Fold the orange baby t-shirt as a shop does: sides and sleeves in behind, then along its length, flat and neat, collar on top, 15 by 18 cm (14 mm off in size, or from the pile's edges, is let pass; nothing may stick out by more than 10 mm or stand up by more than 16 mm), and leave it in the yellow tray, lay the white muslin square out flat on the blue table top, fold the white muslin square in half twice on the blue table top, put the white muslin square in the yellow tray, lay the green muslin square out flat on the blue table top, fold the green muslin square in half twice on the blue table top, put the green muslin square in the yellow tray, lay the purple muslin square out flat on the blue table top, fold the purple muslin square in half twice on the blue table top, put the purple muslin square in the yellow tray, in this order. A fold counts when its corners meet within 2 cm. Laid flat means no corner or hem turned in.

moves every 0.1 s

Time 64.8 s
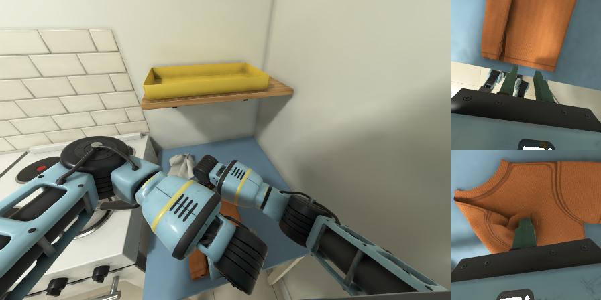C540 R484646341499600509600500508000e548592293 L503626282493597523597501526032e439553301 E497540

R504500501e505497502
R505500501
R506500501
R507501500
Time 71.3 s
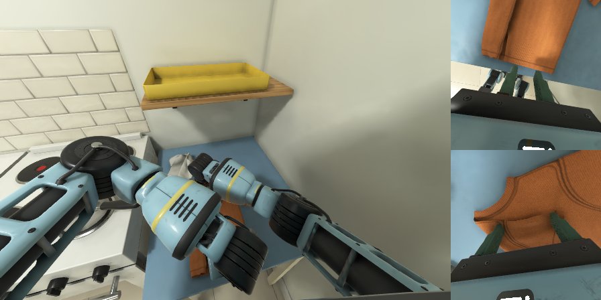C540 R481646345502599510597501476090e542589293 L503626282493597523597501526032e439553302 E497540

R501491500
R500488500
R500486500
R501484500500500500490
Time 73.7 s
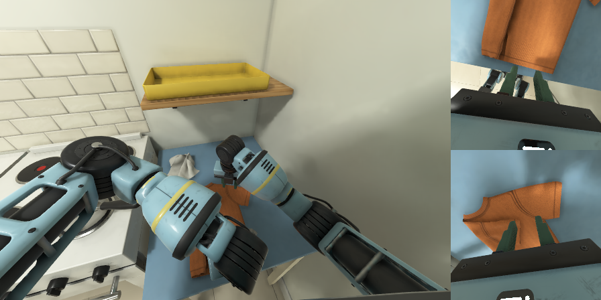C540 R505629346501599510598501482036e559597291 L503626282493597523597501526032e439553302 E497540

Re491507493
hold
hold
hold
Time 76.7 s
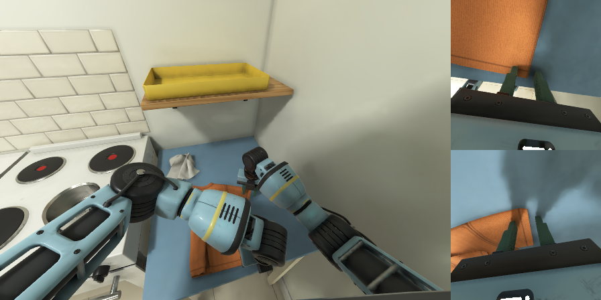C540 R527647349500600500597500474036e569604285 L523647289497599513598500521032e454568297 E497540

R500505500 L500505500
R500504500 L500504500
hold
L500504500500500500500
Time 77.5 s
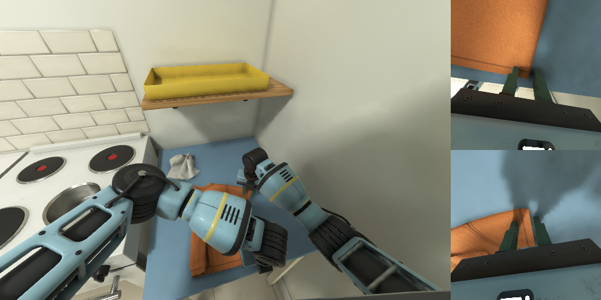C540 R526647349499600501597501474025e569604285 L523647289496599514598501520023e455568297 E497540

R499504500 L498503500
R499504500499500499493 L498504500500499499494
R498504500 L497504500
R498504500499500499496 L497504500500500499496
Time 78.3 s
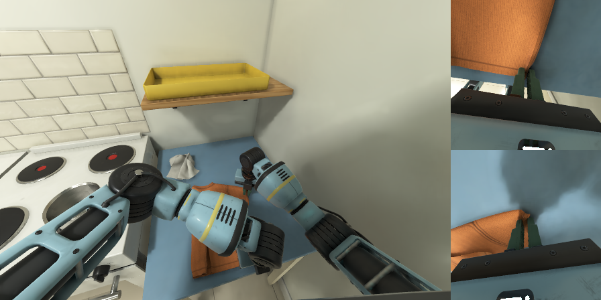C540 R525647350500600501597500474009e567603286 L521647288497599514598500521007e453568298 E497540

R497504500 L496504500
R498504500 L496504501
R497504501 L496504500
R497504501 L495504500
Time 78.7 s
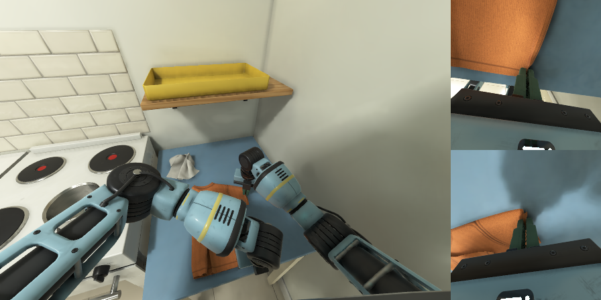C540 R523647350499600501597501474004e567603286 L520647288497599514598500521003e452568298 E497540

hold
hold
hold
R499501500500500499500 L498503501
R498498499501500499500 L498501501500500500500
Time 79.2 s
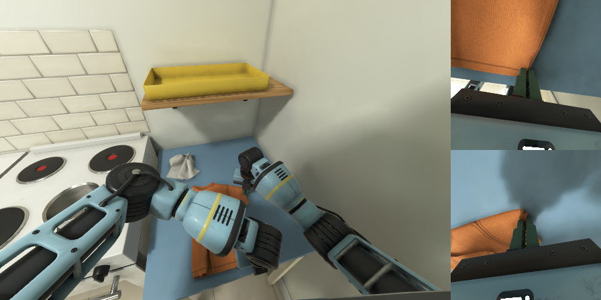C540 R523647350500600501597500474004e566603286 L520647288497599514598500521003e451568298 E497540

R497495500503499498500 L498500501
R498492500503499498500 L498499500501500499500
R497490499503498498500 L498497500
R496490499504498498500 L498496500500500499500
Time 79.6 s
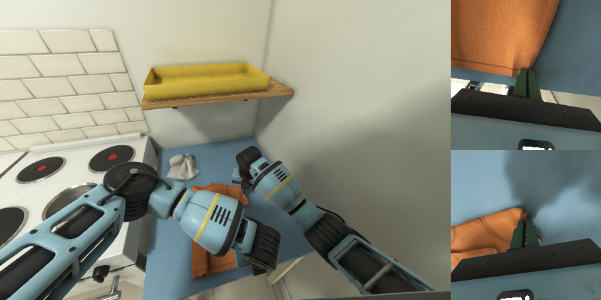C540 R522645350502600504597499475004e566603286 L519647288498599514598499520003e450568298 E497540

R495490499504497498500 L498496500500500498500
R495490499504497498500 L497496499500500497500
R493489499505496498500 L497496499500500497500
R492489498506496497500 L497496499501500497500e494495502
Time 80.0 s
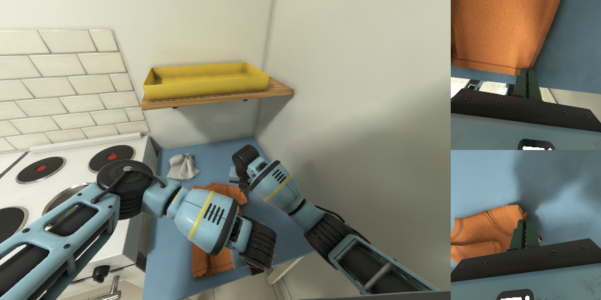C540 R520639349505599512598498480004e566603286 L518644288502599515598495520003e447567299 E497540

R490489498506495497500 L496496499501500497500
R488489498506493497500 L495495499501500496500
R486489497506492496500 L494495499501500495500
R484490496506491496500 L494496499501499495500
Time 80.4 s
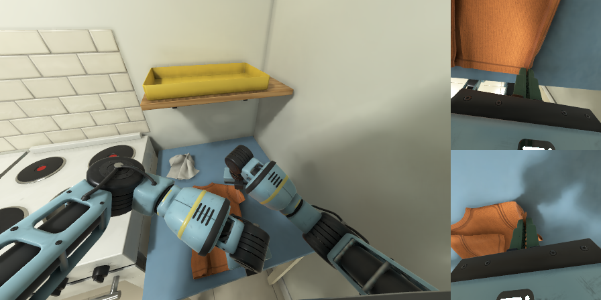C540 R515635348508598521599495488004e565603286 L516642287506598516597490520003e442565300 E497540

R483491496506490496500 L493497498501499494500
R482492496506489496500 L493497498501500494500
R481493496505489496500 L492497498501500494500
R481494496504488496500e495494505 L492497498501500494500
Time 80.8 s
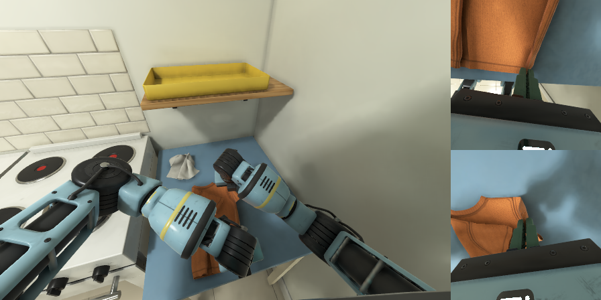C540 R507631346510594532599488504004e563602287 L513641287516597518596480521003e434566300 E497540

R481496496503488496500 L492498498501500494500
R481497496502488496500 L493499498501500494500
R481499496501489496500 L492500498501500495500
R482500496500491496500 L492500498501500495500
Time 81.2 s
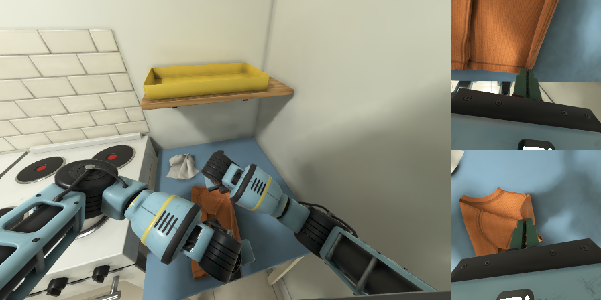C540 R499629344510593537596482521004e559599289 L510640286524595520594472520003e427567299 E497540

R482502496499491495500 L493500498501500495500
R483503496498492494500 L493500499501500495500e485501497
R484503496498493494500 L494501498501500495500e486501497
R485504497498494495500 L494501498501500495500
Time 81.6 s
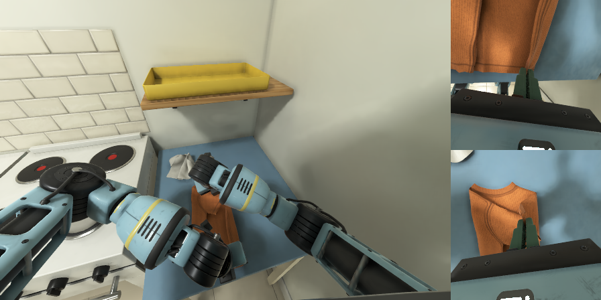C540 R492630343513592536592475531004e552597290 L507640285530593521592466520003e420568297 E497540

R486506497497494495500 L494502498501500496500
R487508497497495495500 L495503499501500496500
R490509497497496495500 L496503499501500497500
R492509498498497495500 L497503499500500497500
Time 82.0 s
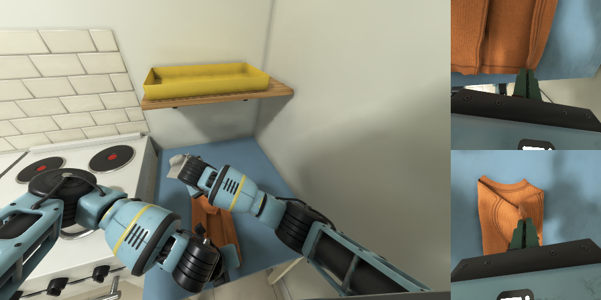C540 R486634342518593533586469540004e545594290 L505641284536590523589459519003e415570295 E497540

R494508498499498497500 L498504499500500498500
R495508499499498498500 L498504500500500498500
R496509499499499498500 L498503500501500498500
R496508499499499498500 L498503500
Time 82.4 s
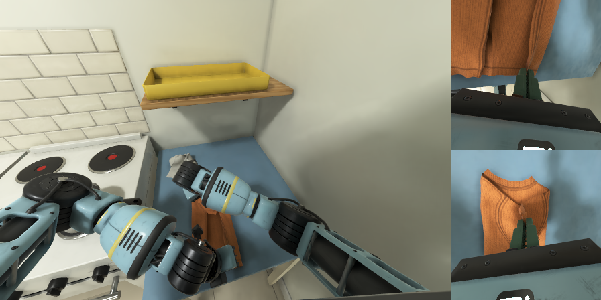C540 R484637341521592532584466543004e541594290 L504642284539589523588456519003e412572294 E497540

R497508499 L499503499500500499500
R498507499500499499500 L500503500500500499500
R499507500
R500506500500500499500 L499502500
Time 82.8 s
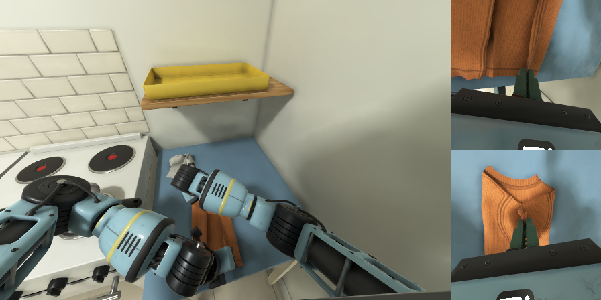C540 R483640341522592532583465544004e539594289 L503643284540589523588455519003e411573293 E497540

hold
hold
R500500500
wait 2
R499500500 L499500500
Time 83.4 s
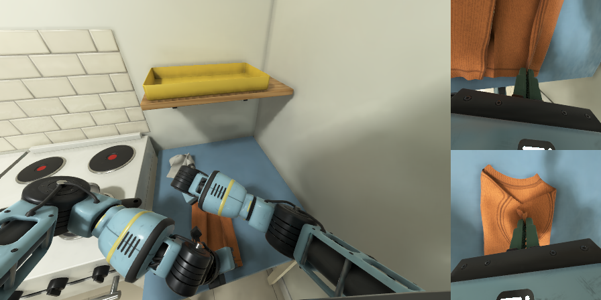C540 R483641341523592532583464544004e539594289 L503644284540589523588455519003e411573293 E497540

R497500499 L497500500
R496500499 L495500499
R496501499 L495500499
R496501499 L495500498
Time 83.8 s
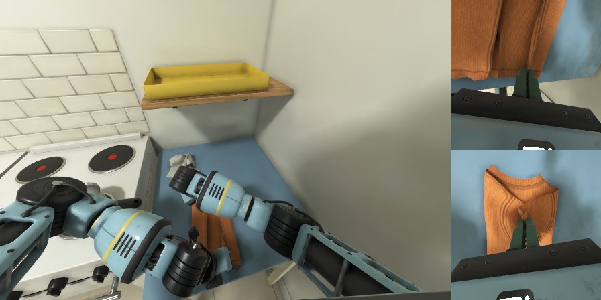C540 R481641341523592532583464544004e538594288 L501644284540589523588455519003e409573292 E497540

R496500499 L495500498
R496500499 L495500499
R497500499 L496500500
hold
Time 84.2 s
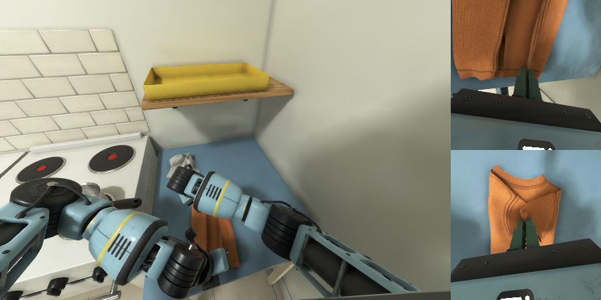C540 R480641340523592532583464544004e536593288 L499644283540589523588455519003e407573291 E497540

hold
hold
R499500500500500500505 L499500499500500499506
R497500499500500500512 L498500499500500499511
R496499499 L497500499e499496501
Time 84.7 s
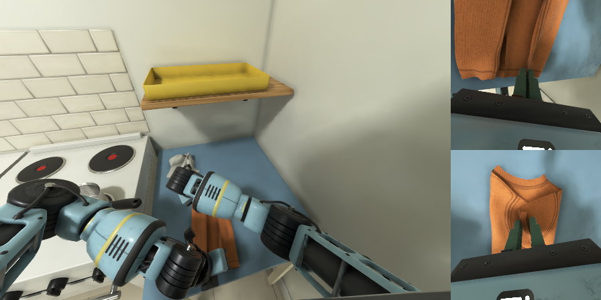C540 R479641340523592532583464544016e536593288 L499644283541588523587455519003e406573291 E497540

R496499499500500500508 L497499499500500500518e500495501
R497498499 L498498500e498497500
R496498499500500500506 L498498500500500500524
R497498499 L498497499
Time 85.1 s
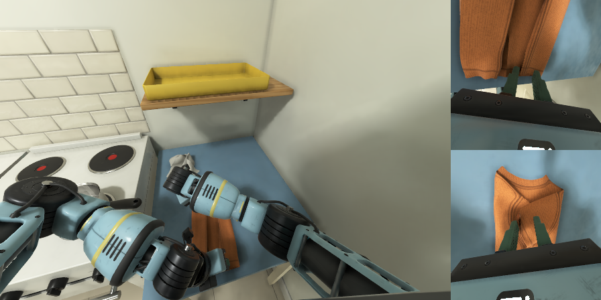C540 R478641340523592532583464544030e534593288 L498643283541588523587455519026e405572291 E497540

R498497500500500500505 L498497499500500500504
R499497500 L498497500
R499496500500500501500 L499496500500500501503
R498494499498501504500 L499494500500500502500
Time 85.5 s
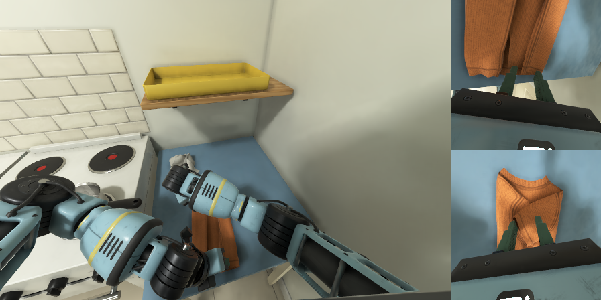C540 R477639339522592531583466544035e534592288 L497641283540589523588455519033e405571291 E497540

R498492499496501507505 L499492499499500504500
R498489500495502510500 L498491500499500505500
R497487500494503512500 L498490500498500506503
R497486499495504511500 L498489500498500507500
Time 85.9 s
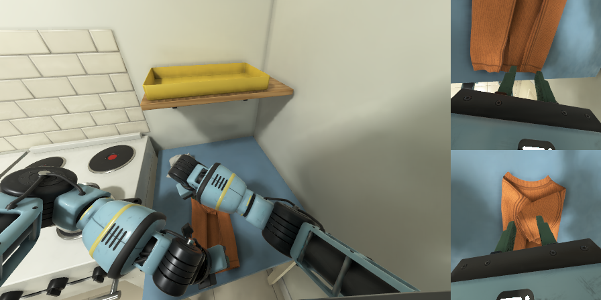C540 R476634339508597524589482543040e537593289 L496637283533592521591463520036e407566294 E497540

R499487500496504508500 L497488499498500508500
R502487501496503506500 L495487499499500507500e511482508
R504486503497503506500e508496505 L494486499499500507503e508481506
R507485504497504505500e510496505 L492486499498499507500e506483504
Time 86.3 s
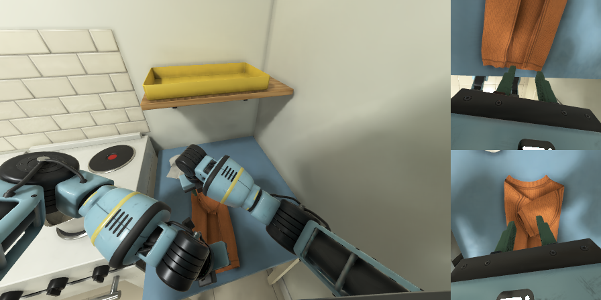C540 R477629339501598519592492539040e540593290 L494632282524595520594472520039e412559297 E497540

R510485505497505504500 L492485499498499507500e504483504
R512487505497505503500 L490485498498499507500e503484503
R513485507498505503500 L489484499499498506500e502483502
R514485507499505502500 L489484499499498506500
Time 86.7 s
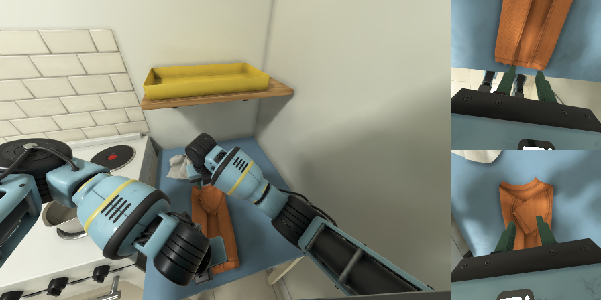C540 R482622342496599515595499532040e544591292 L490625282514597518596482523039e413552298 E497540

R515488506498504501500 L489485498498498507500
R515487507498504501500 L489485499498498506500
R514488507499504501500 L490487499499499505500
R508493504 L493492499499499504500
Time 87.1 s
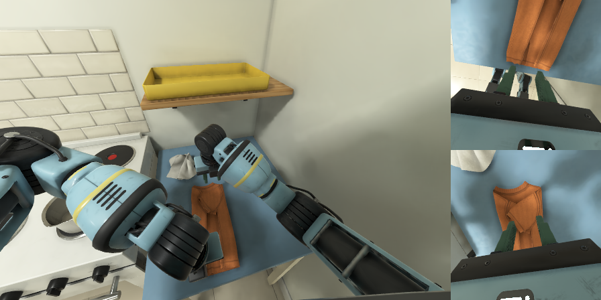C540 R488616345496599514596501526040e548590294 L485619281505599516596491526039e413546298 E497540

R503497501500501500500 L498497499
L500499500500500500500
R500500500 L500500501
hold
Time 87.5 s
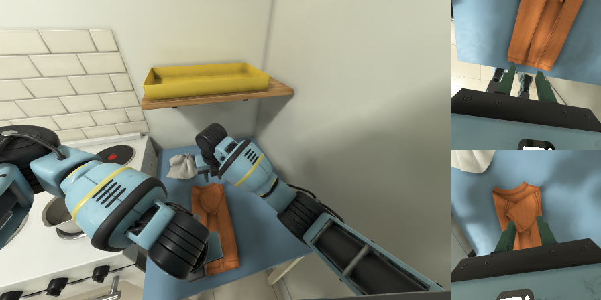C540 R488616345496599514597501526040e548590294 L485619281504599516596492526039e413545298 E497540

hold
hold
B498502498
B493507494
B487515488
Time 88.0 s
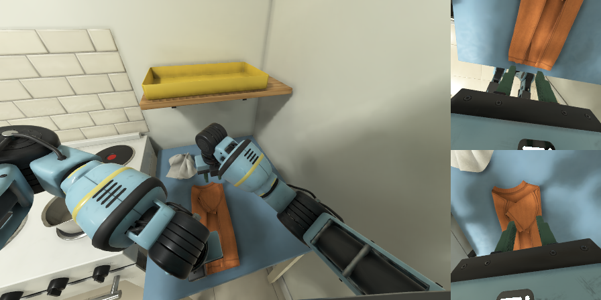C540 R488616345496599513597501526040e548590294 L485619281504599516596492526039e413545298 E497540

B480523482
B475529477
B472532474
B471533473
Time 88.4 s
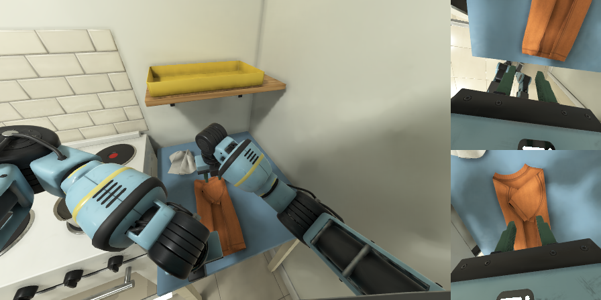C540 R488616345496599514597501526040e548590294 L485619281504599516596492526039e413545298 E497540

B473532474
B476528477
B481522482
L501500501 B487515488
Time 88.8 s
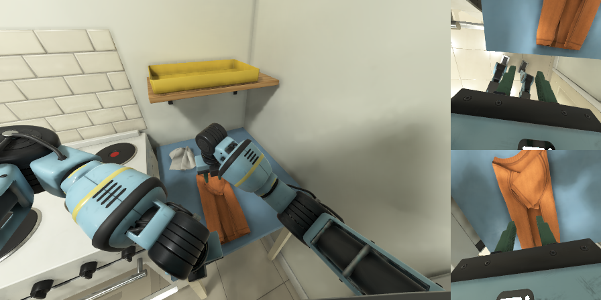C540 R489616345496599514597500526040e549590295 L485619281505599516596491526039e414545299 E497540

B494507494
hold
hold
hold
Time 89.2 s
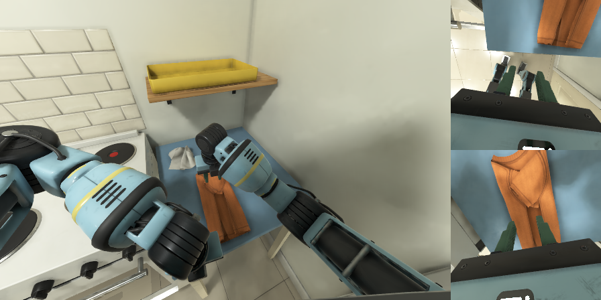C540 R488616345496599514597501526040e548590294 L485619281504599516596492526039e413545298 E497540

hold
hold
hold
hold
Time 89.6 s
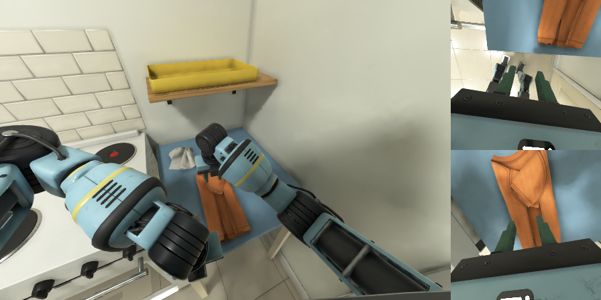C540 R488616345496599514597500526040e548590294 L485619281504599516596492526039e413545298 E497540

hold
R500492501501500500500e497496497 L500494501501500500500e495510496
R500481501502500500500e492486492 L500484501502500500500e489519489
R499472501e489476487 L500476501e488518481
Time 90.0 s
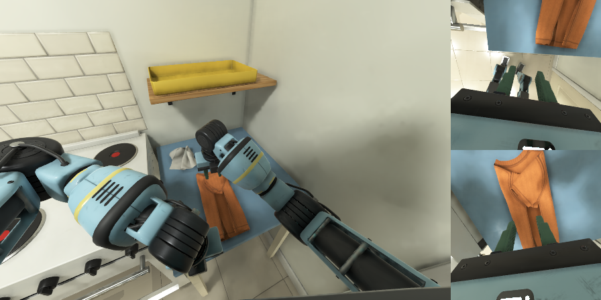C540 R488614348496599516597500526040e546591296 L485617284504598518596491526039e411553299 E497540

R499472500501500500500e488472485 L500475501501500500500e489514477
R500480499e489473484 L500480500e492514474
R501491498499500500500e490476482 L500488498499500500500e493515472
R501503498497500500500e490488485 L500498498498500500500e496524476
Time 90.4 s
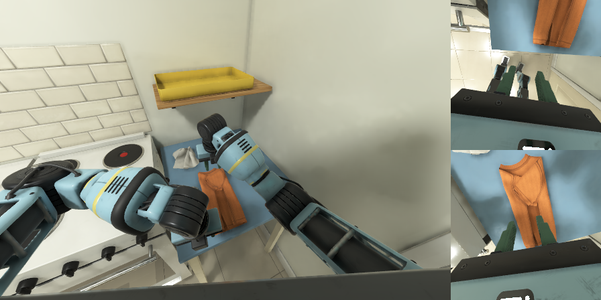C540 R488614359496599516597500526040e541588299 L485618295505598518596491526039e406567299 E497540

R500509498 L500504498498500500500e499523487
Le500515498
L500498501
hold
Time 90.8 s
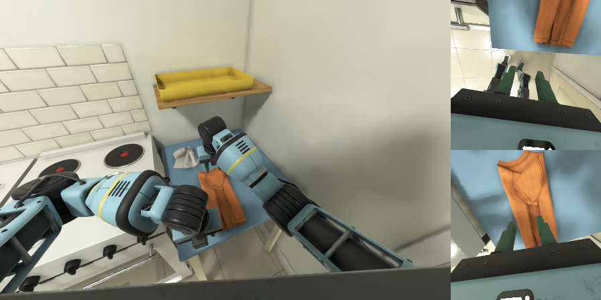C540 R488618360496599513597501526040e540589299 L484620295505599516596491526039e406574297 E497540

L500499500
R502502497500496500500 L501503502500504500500
R505506494501490501500 L502506504500508501500
R508509491501487501500 L502509505499511501500
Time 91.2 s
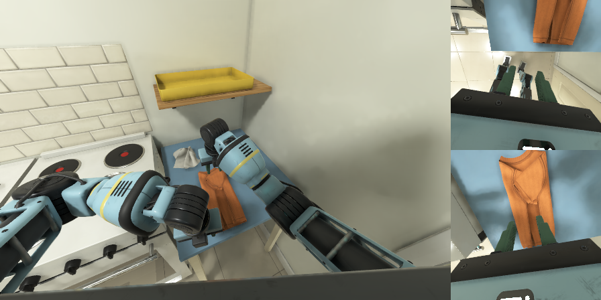C540 R489620358494599514594501535040e542591298 L485622297505599515598492518039e406574297 E497540

R509510490501487501500 L503509506499512501500
R509510490500486501500 L503510506500513501500
R509510490500485502500 L503510506500514501500
R509511489501485502500 L503510506500514501500
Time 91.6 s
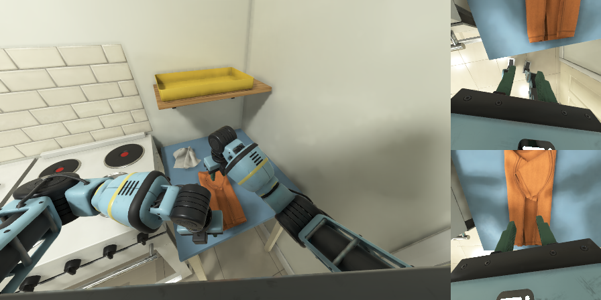C540 R493624353489599513584503554040e549597296 L486626299506599513600494498039e406574297 E497540

R509511489501484502500 L503510507500514501500
R510512488501483501500 L503511507500515501500
R511512488501483501500 L503512507500515501500
R511513487501483502500 L504512507500515501500
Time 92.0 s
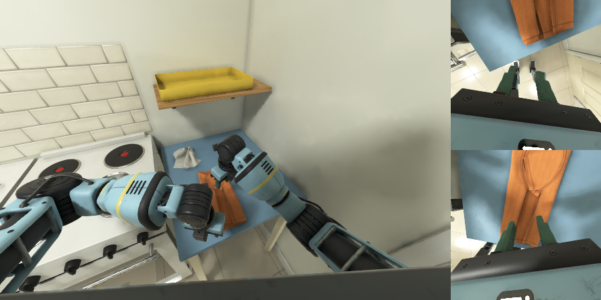C540 R497629348484598511568503573040e557603293 L487631302507599512597496477039e407575297 E497540

R510512487500483502497 L504512507500516501500
R511512487500483502500 L503512507499516501500
R511513487501483502500 L503512507499516501500e504496502
R511513487501482502500 L503512507500516501500
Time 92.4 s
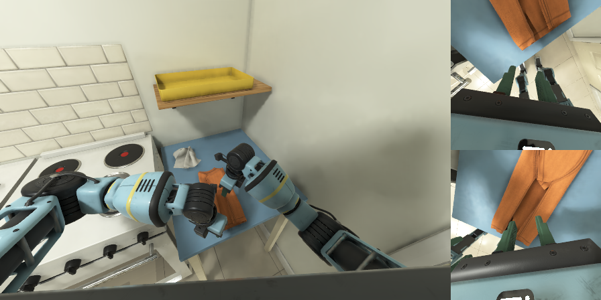C540 R501634343479598508550504587037e565607289 L489636305507599509590497457039e408575298 E497540

R511513487501482502500 L504512507500516501500
R511513487501482501500 L503513507500516501500
R511513487501482501500 L503512507500516501497
R511512487501483502500 L503511507500515501500
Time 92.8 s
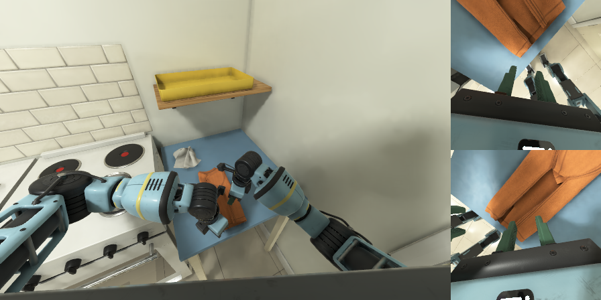C540 R506640338476597503525503597037e573609286 L490641308508599507577499436036e410575299 E497540

R511513487500483502500 L503512507500515502500
R511512488501483502500 L503512507500515501500
R511511488501484502500 L503511507499515501500
R510511488501485501500 L503511506499514501500
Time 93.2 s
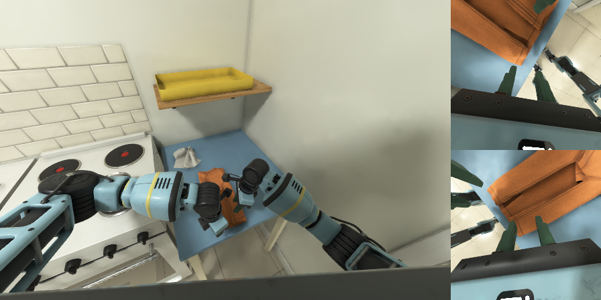C540 R511646332473596497497502600037e580611282 L492647312507600504559499419036e413575299 E497540

R510511488501485501500 L503510506500514501500
R509511489500485501500 L502510506500513501500
R510511489500486501500 L502510506500512501500
R509510490501487502500 L502509506500512501500
